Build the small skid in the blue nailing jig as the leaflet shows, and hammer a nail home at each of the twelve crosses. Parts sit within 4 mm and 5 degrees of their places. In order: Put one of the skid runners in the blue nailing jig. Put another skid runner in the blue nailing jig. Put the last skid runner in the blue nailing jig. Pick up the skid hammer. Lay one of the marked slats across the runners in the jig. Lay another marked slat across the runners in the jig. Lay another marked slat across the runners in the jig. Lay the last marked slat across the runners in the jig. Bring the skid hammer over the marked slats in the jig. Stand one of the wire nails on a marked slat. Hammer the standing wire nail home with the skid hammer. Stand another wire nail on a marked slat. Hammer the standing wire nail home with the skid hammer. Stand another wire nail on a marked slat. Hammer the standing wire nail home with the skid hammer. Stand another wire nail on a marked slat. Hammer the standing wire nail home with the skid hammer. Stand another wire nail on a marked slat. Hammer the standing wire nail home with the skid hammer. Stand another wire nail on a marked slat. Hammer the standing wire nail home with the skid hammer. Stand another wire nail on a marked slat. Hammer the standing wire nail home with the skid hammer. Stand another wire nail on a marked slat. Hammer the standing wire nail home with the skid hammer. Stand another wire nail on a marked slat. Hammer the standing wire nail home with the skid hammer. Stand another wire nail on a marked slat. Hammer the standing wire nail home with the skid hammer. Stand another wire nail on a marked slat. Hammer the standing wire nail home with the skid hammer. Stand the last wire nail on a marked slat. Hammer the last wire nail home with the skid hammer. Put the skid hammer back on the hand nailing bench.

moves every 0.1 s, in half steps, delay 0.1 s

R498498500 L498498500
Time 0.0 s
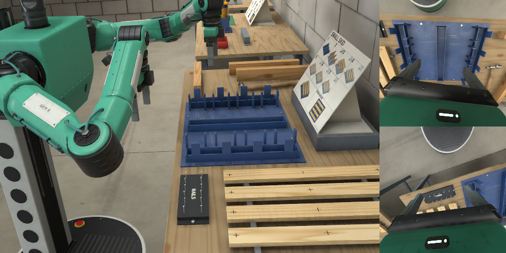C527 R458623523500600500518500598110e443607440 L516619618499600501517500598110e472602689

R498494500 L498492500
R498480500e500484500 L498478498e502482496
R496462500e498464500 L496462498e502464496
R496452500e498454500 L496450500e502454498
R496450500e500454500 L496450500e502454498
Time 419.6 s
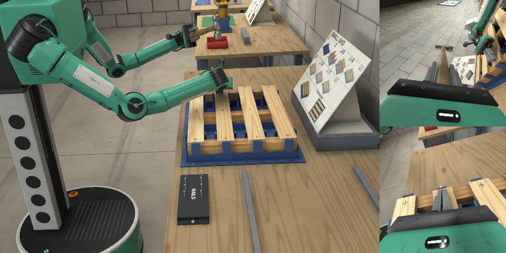C527 R527665672510549587599500488002e440644577 L503617722538468413512595470032e395659749

L502604482528500511500e486496514
L513746472569500528500e481484535
L504628488534500515500e490492516
L486348514453500479500e519514469
L482276516437500472500e531516461
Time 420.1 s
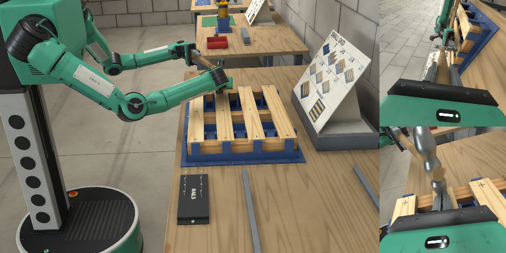C527 R527665672510549587599500488002e440644577 L504646719540496408501600496033e391658753

L484382510461502481500e523514467
Le512508484
Le508502492
Le506504492
Le506504490
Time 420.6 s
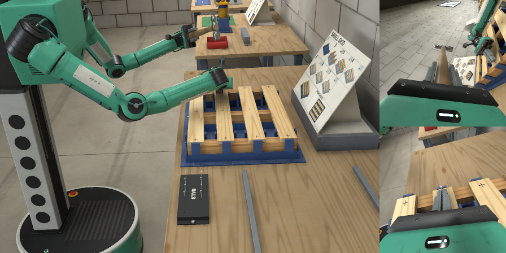C527 R527665672510549586599500488002e440644577 L502618722537468413513595470032e394659749

Le508504490
Le508504490
L502540494508498504500e500500500
L513678478549498523500e485488524
L511718476561500526500e485486528
L494494498494500498500e504506492
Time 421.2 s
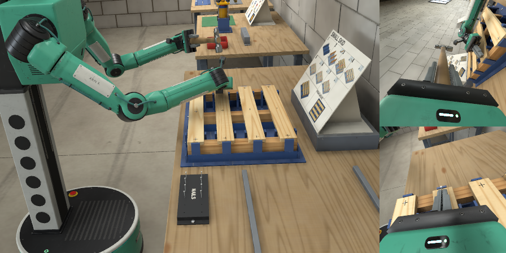C527 R527665672510549586599500488002e440643577 L504634720540486409505599487032e392658752

L483280518433500470500e529522455
L480314517445500473500e529516461
L488440504e517512472
L498494500490500496500e510508484
Le510506488
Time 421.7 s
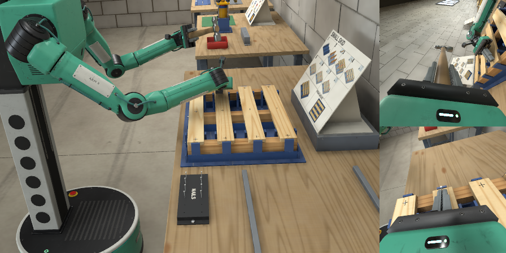C527 R527665672510549587599500488002e440644577 L502618721538469413512595472032e393659749

L498496498494500496500e510504490
Le508502492
Le508504492
Le508504490
Le508504490
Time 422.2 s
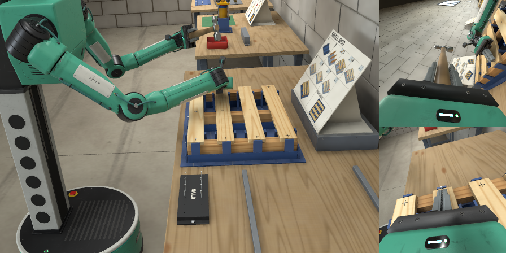C527 R527665672510549587599500488002e440644577 L502618722538468413513595471032e394659749

R498498498500500500514 Le508502490
R498498498500500500512 L498498496498500498500e508502492
L498500494e508502494
L498500494498500498500e508504494
R496496492 L498502494498500500500e508504494
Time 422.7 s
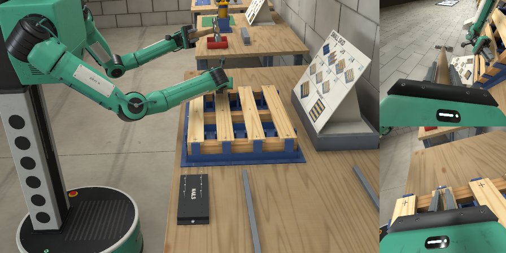C527 R527665672510549587599500488014e440643577 L502619721538470412512595472032e394659749

R493484470 L500502494498500500500e508502494
R490474442 L500502492498500498500e508502494
R484470416500504498500e480520441 L498500492500500498500e508502494
R477476403500506500500 L498500494e506502494
R473486397502510500500 L498500494498500498500e506502492
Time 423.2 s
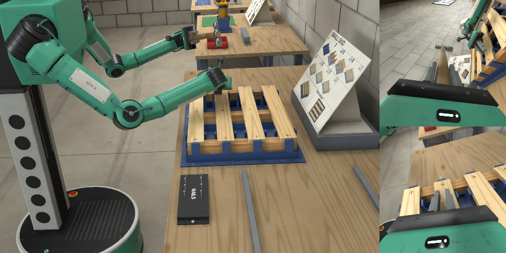C527 R525660658512550586599500486014e437647568 L503621720538474411510597476032e393659750

R471496395502512500500 L500548494510500506500e498498502
R471498393502512500500 L508686492551500523500e485486528
R471498395502510500500 L506722496561500526500e485484530
R473500397502512500500 L498494502494498498500e504506490
R473498395502512500500 L494346500455498481500e517514470
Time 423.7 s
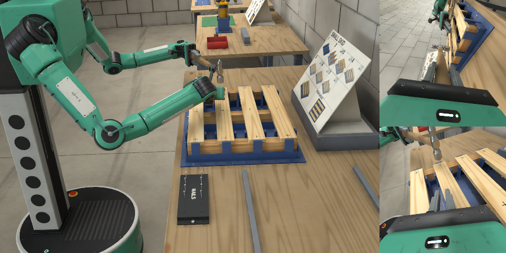C527 R517659630522549585597500475014e424654546 L504650720539501408500600501033e391656755

R471498391502512500500 L500506496514500504500e504490512
R469496393500512500500 L500664496553500523500
R473500399500512500500 L498502504498500502500
R478498411502510500500 L494306502443500476500
R484500444 L492330498455500479500
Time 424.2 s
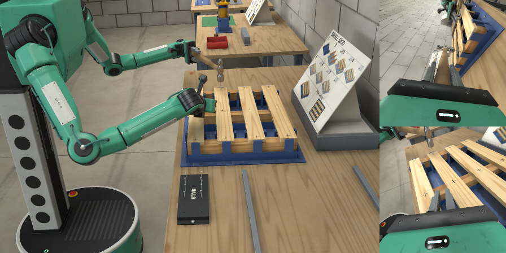C527 R510659601532548582593500464014e408656527 L504639720540491409503600491035e391658753

L492436500
hold
R500498504 L498498504
hold
R496498496
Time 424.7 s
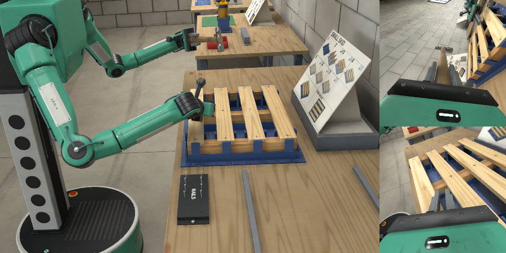C527 R509659597533548582593500463014e405655523 L504624720539478411508598480032e394659750

R489498466500504498500 L492490496
R480498425500510498500e459498467 L486492496494502498500
R473498399500512500500e445494455 L492600494524500513500
R469498393502512500500e443490454 L504746494565500532500
R473500395502512500500e443486454 L504634500534500517500
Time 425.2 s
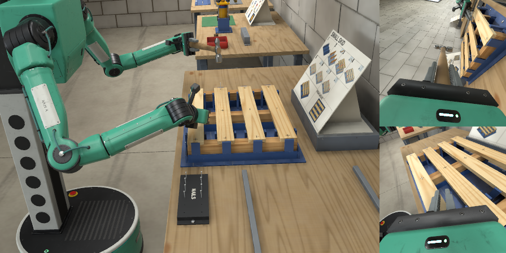C527 R505659580539547579590499456014e397655516 L502640719540494409501600494032e391658752

R475500395500512500500e445484458 L496364504459500481500
R473500393500512500500 L498410498486500492500
R469496393500512500500 L500632504538500513500
R471500397500512500500 L500618502522500513500
R475504399500512500500 L496362502453500481500e517514476
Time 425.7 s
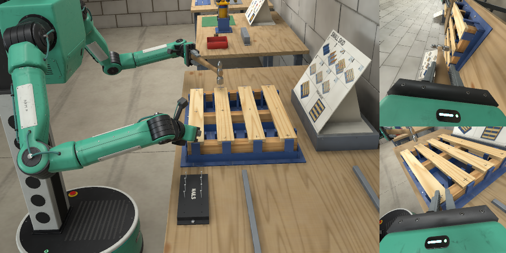C527 R498659551548547574584500446014e381650504 L503654719540509409496600508041e390657754

R482506426502510500500 L494302496445500475500e523512473
R489500468 L490384498472502485500e518504484
R496498496 L494480500e508504490
L498496504496500498500e506502494
Le504504492
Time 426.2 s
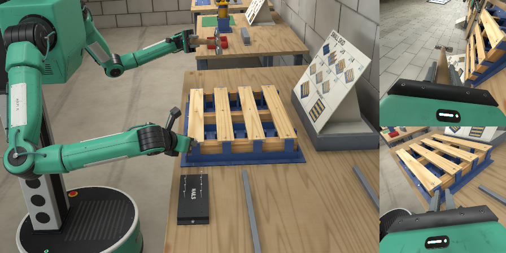C527 R495660539552546572581500442014e373647500 L503626719539480410506598481032e393659751

hold
hold
R496498502 L498496500
hold
hold
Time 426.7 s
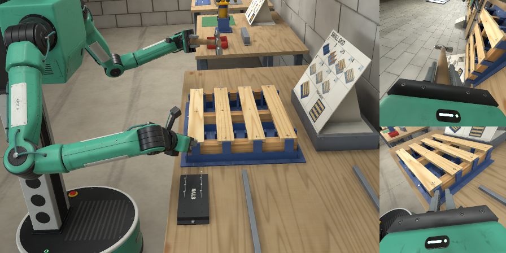C527 R495660539552546572581500442014e373647500 L503626719539480410507598481032e393658751

hold
R489504454500504500500e486500496 L496494500
R478512411500510500500e470494491 L494520500504498498500
R471520393500512498500e464492489 L500650498540498515500
R473524397500514498500e470492493 L502742502565500528500
R477528399500514500500e478494495 L500556504512502506500
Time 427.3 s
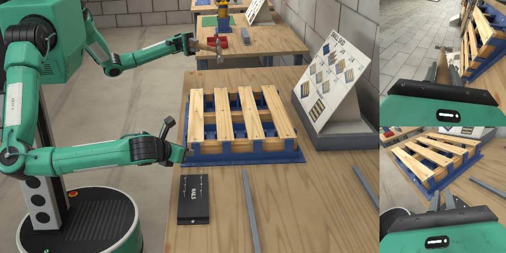C527 R491663524556546569578500437014e368646498 L503639719540494409502600495032e390658753

R479530399500512500500e486496496 L496350498458500483500
R479536401500512500500 L500468498500500500500
R478538411500512500500 L500658506551500521500
R485544446 L496552504512500508500
R493544476500504500500 L494348500460500483500
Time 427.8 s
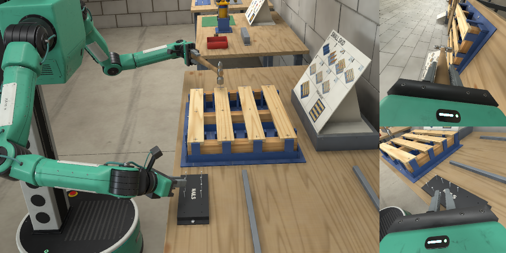C527 R485672497564545562570500428014e363645497 L503654719540507409497600507040e390657754

R498530492 L500472498502500500500
L500658506551500521500e495476534
R498498502 L496554504512502508500e496494512
L494322502449502477500e519516469
L494316496453500479500e521514471
